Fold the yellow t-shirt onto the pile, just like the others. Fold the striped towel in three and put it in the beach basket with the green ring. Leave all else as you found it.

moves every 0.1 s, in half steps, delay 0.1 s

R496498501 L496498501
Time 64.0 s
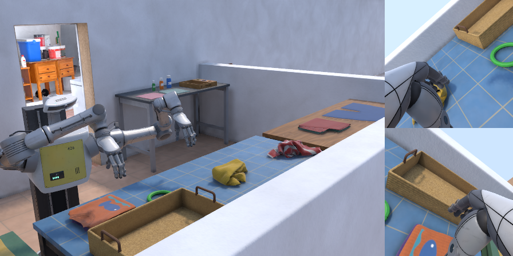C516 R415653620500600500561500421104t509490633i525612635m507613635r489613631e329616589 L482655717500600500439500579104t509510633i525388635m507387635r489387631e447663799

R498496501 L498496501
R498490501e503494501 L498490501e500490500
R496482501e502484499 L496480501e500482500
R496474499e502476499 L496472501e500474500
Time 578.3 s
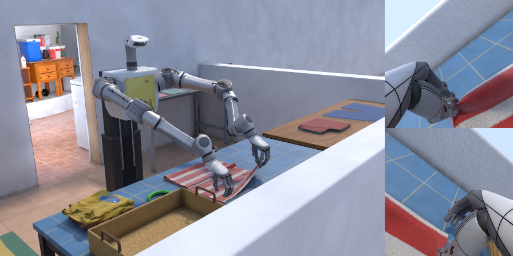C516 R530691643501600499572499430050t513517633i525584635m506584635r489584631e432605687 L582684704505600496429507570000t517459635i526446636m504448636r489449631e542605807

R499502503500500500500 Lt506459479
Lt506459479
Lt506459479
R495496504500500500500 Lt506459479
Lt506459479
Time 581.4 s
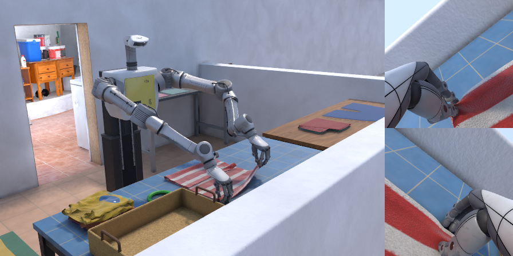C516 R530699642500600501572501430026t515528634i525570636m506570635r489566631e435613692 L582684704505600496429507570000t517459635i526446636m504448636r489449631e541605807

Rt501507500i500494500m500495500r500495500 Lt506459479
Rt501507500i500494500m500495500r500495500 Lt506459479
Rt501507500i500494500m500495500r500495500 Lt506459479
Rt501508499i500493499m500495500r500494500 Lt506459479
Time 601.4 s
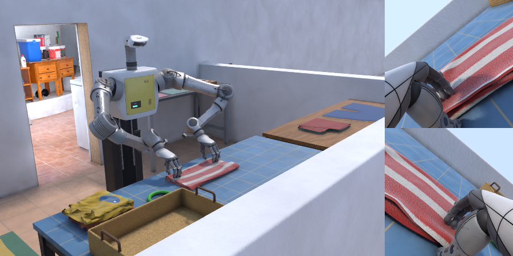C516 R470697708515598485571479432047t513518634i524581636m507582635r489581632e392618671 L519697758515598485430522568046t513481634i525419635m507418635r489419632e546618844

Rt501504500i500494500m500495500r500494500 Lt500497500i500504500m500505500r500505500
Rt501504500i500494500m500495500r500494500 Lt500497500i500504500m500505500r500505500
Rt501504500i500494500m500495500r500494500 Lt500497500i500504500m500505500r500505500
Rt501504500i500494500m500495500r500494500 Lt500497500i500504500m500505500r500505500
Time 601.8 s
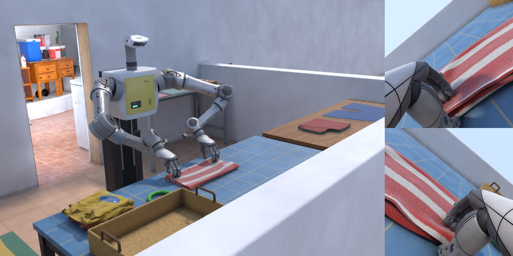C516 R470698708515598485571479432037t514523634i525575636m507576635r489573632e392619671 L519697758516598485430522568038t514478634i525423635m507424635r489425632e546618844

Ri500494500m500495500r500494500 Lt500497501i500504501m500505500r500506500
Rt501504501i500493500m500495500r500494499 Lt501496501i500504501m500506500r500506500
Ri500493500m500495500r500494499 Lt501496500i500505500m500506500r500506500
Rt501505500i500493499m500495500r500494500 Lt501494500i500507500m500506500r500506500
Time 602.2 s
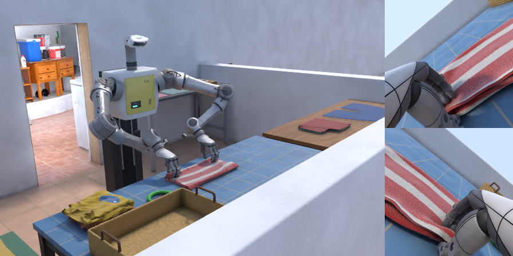C516 R470697708515598485571479432028t515526634i525569636m507571636r489567632e392619671 L519697758516598485430522568031t514475634i525427636m507429636r489431632e546618844

Rt501506500i500492499m500494500r500495500 Lt501494500i500507500m500506500r500506500
Rt501507500i500492500m500494500r500495500 Li500507499m500507499r500506500
Rt501506500i500494500m500494500r500494500 Lt501494500i500508499m500507499r500506500
Rt501507500i500492499m500494500r500495500 Lt501493500i500507499m500507499r500506499
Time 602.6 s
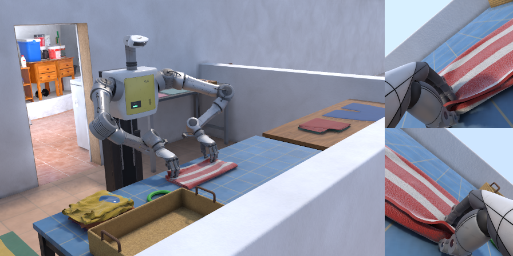C516 R470697708515598485571479432015t515532635i525561636m507564636r489560631e392619671 L519697758516598485430522568018t515469635i525435636m507436636r489439632e546618844

Rt501508499i500491497m500494499r500494500 Lt501493500i500506500m500506500r500507499
Rt501509499i499493498m500493499r500495500 Lt501493499i500506499m500507499r500506499
Rt501504499i499497499m500493499 Lt501492499i500507499m499508499
Rm500493499 Lt501496499i500507499m499508498
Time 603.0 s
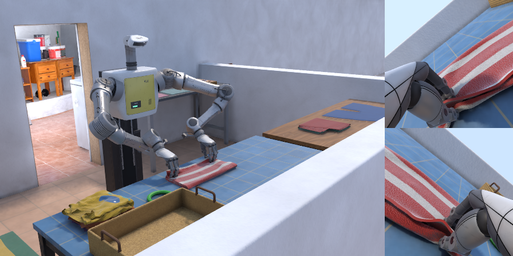C516 R470697708515598485571479432007t516534636i526556636m507559636r489554632e392618671 L519697758516598485430522568008t516465635i525441636m507440637r489446631e546618844

Rt501507498i499497499m499497498 Li499507499m499503498
Rt503521494i497490496m499495497r500499499 Lt502487497i498506498m500506497
Rt504535486i495482492m499491494 Lt503472490i496513494m499510495
Rt506544479i494477488m499488493 Lt505459482i495519490m499514493
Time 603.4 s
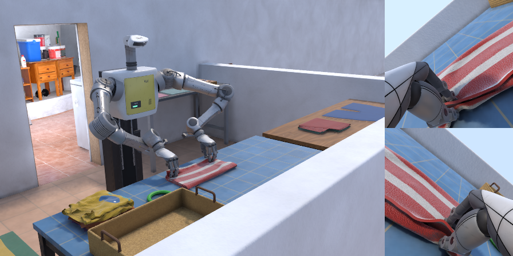C516 R470697708515598485571479432006t516535635i525557636m507557636r489552632e392618671 L519697758516598485430522568005t516466636i525445636m507443636r489448631e546618844

Rt506542480i495477489 Lt506456479i495520489m499514493
Rt506541480 Lt506457479
R499502498t505541480 L500502500t506459480
Rt506541480m499487494 Lt505459480
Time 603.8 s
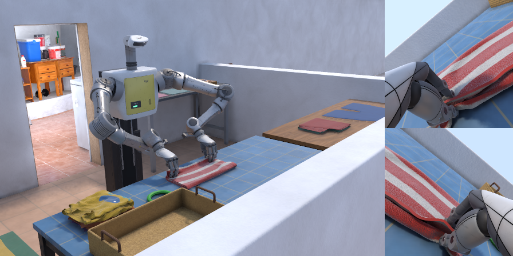C516 R470697708515598485571479433003t516537635i525556636m507557636r489553632e392618671 L519697758516598485430522568001t516461635i525445636m508444636r489448631e546618844

R499502498t506541480 L500502500t505459480
Rt506541480i494476489 L501504497t505459480
R501504497t506542480 Lt505459479i494522489m496515492
Rt506542480 Lt505459479
Rt506543479m498487493 L502504499t505459480
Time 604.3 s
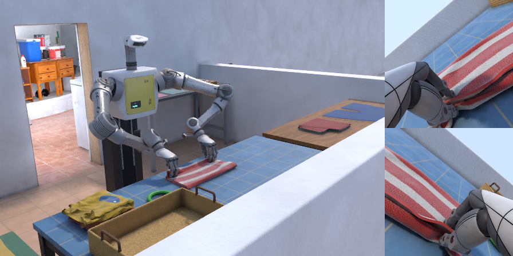C516 R470697708515598485571479432003t516537635i525555636m508556636r489553632e392618671 L519697758516598485430522568000t517461635i525445636m509444636r489448631e546618844

R499504498t506543479m498486493 Lt506459480
R501504497t506543479 L502504499t506459480
R501504497t506544479 Lt506459480
R501504496t506544479 L502504499t506459480
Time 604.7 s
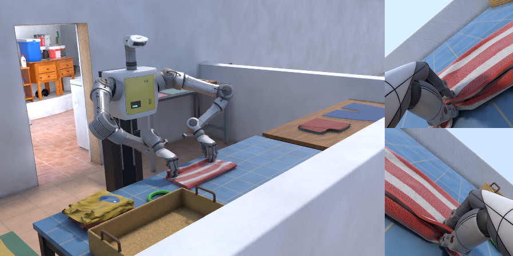C516 R470697708515598485570479432002t516537635i526554636m510556636r489553632e392618671 L519697757516598485430522568000t517461635i526445636m510444636r489448631e546618844

R501506496t506544479 L501506497t506459480
Rt506544479i493477489e506496500 L503506497t506459480
R501506497t506544479 Lt506459480
Rt506544479 Lt506459480
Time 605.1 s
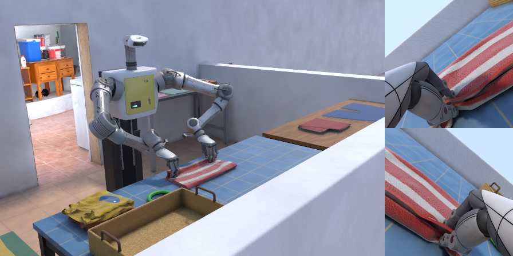C516 R471697707515598485570479432002t516537635i526554636m510556636r489553632e393618671 L519697757516598485430522568000t517461635i526445636m510444636r489448631e546618843

Rt506544479 L502506499t506459480
R501506496t506544479 L504506499t506459480
Rt506544479 Lt506459480
R501508496t506544479 L504508499t506459480
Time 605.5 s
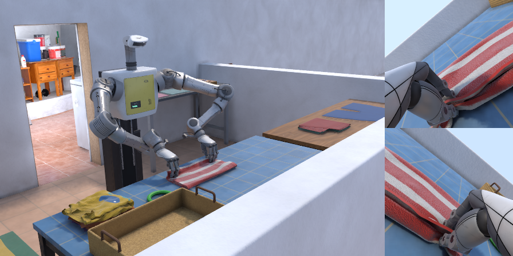C516 R471697707515598485571479432002t516537635i526554636m510556636r489553632e393617671 L520697757516598485430522568000t517461635i526445636m509444636r489448631e546618843

Rt506544479 Lt506459480
Rt506544479 L502508499t506459480
Rt506544479 Lt506459480
Rt506544479 Lt506459480
Rt506544479 L502508499t506459480
Rt506544479 Lt506459480
Rt506544479 Lt506459480
R501500496t506544479 L502500499t506459480
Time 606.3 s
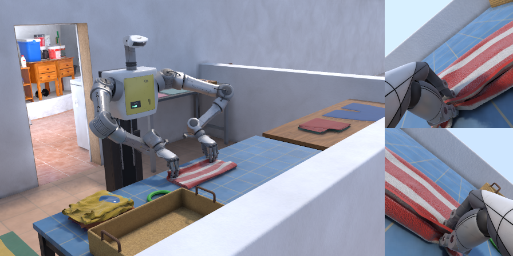C516 R471697707515598485571479432002t516537635i526554636m510556636r489553632e393617671 L520697756516598485430522568000t517461635i526445636m509444636r489448631e546618843

R504484492t506544479 L505484496501500502500t506459480
R506470492500502500500t506544479 L507470496t506459479
R504462494t506544479 L505462496t505459479e508468498
R501460497t506544479 L503460497t505459479
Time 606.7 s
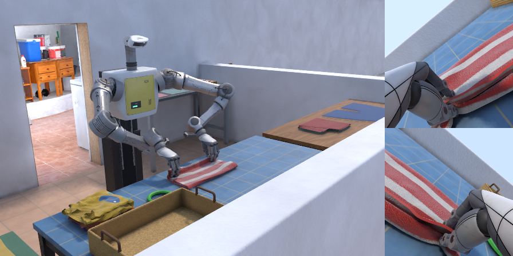C516 R472695705515598485570479432002t516537635i526554636m510556636r489553632e393615670 L521695756515598485430521568000t517461635i526445636m509444637r489448631e547616844

R503460495t506544479e504466494 L503458495t505459479
R504460494t506544479m496486493 L503460497503500501500t505459479
R504460494t506544479 L503460495t505459479
R503470497501500502500t506544479 L503470497t505459479
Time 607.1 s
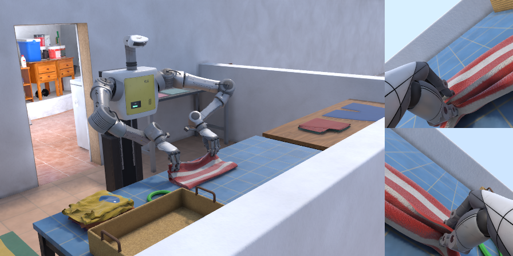C516 R473686704515598485570479432002t516537635i526554636m510556636r489553632e393609668 L522686755515598486430520568000t517461635i526445636m509444637r489448631e548609844

Rt506544479 L500484500t505459479
R498496501t506545479 Lt505459479
Rt506545479 Lt505459479
Rt506545479 Lt505459479
Rt506545478 Lt505459479
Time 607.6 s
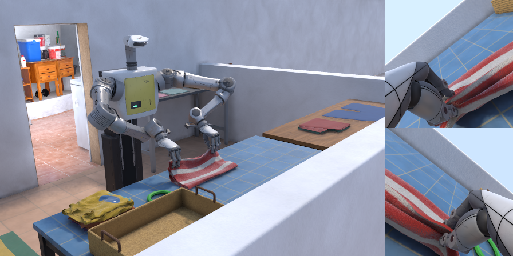C516 R474682704514598486570480432002t516537636i526554636m510556636r489553632e392606668 L523682754514598486430520568000t517461635i526445636m509444637r489448631e549607844

Rt506544478i493476488 Lt505459479
Rt506544478 L500500500t505459479
Rt506544478 Lt505459479
Rt506544478 Lt505459479
Rt506544478 Lt505459479
Rt506544478 Lt505459479
R500496500t506544478 L498496501t505459479
R508480491t506544478 L508480493t505459479
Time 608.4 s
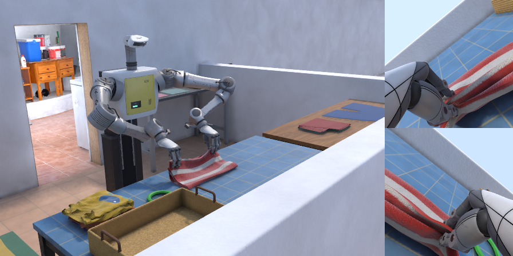C516 R474682704514598486570480432002t516537636i525555636m510556636r489553632e392606668 L523683754514598486430520568000t517461635i526445636m509444637r489448631e549607844

R517460482t506544478 L518460484t505459479
R522452478499500498500t506544478e501456496 L522452478t505459479e506458494
R520452477t506544478 L522452478499500498500t505459479e506456492
R522452476t506544478 L522450478t505459479
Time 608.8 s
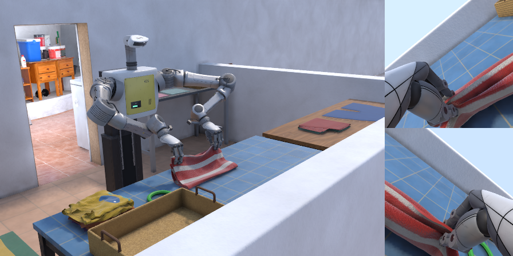C516 R477676700515598486570479432002t516537636i525555636m510556636r489553632e392601667 L526676751514598486430520568000t517461635i526445636m509444637r489448631e550602844

R522452478t506544478 L522450478t505459479
R522450478t506544478 L522450478t505459479
R520450477t506544478e500458500 L523452480t505459479e501480497
R522448476t506544478e500456500 L524448477497500499500t505459479e500460494
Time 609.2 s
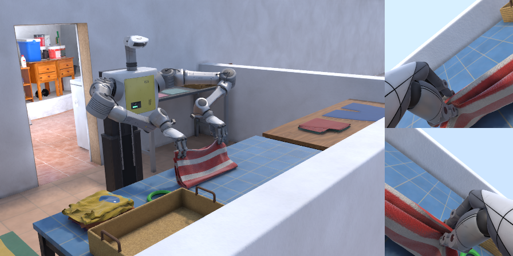C516 R482666695515598486570479432002t516537636i525555636m510556636r489553632e392593666 L531666746515598486430520568000t517461635i526445636m509444637r489448631e550594843

R524448476t506544478e503460503 L526448477t505459479
R525448473t506544478e501462502 L526446477t505459479
R525446473t506544478e498462501 L526446475t505459479
R524444476t506544478e504464505 L526444475t505459479
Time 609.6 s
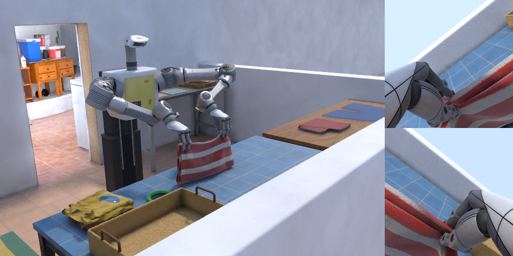C516 R489654689515598485570479432002t516537636i525555636m510556636r489553632e392583667 L538654740515598485430521568000t517461635i526445636m509444637r489448631e550585842

R524446476t506544478e501466504 L524444477t505459479
R524446476t506544478e501470504 L526446477t505459479
R524444476t506544478e504470505 L526444477t505459479
R519444479t506544478e502466506 L519444481t505459479
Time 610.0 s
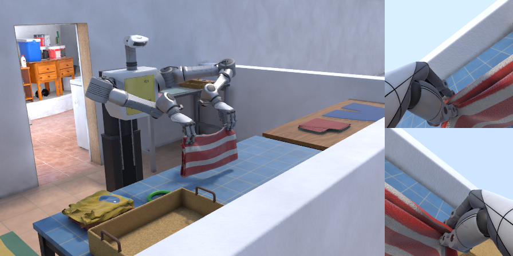C516 R494643683515598486570479432002t516537636i525555636m510556636r489553632e392575668 L544643734515598485430521568000t517461635i526445636m509444637r489448631e549577841

R514444485t506544478e500466506 L512444486t505459479
R511442488t506544478e500470506 L511444488t505459479
R511442488t506544478e502470508 L513442489t505459479
R511446488t506544478e502470508 L513444489t505459479
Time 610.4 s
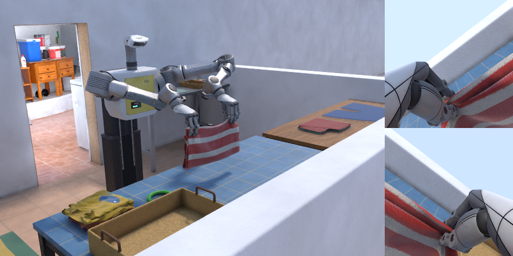C516 R498631680515598485570479432002t516537636i525555636m510556636r489553632e392568669 L547631731515598485430521568000t517461635i526445636m509444637r489448631e548570840

R511448488t506544478 L511448490t505459479
R506466494t506544478 L506466494t505459479
Rt506544478 Lt505459479
R498498501t506544478 Lt505459479
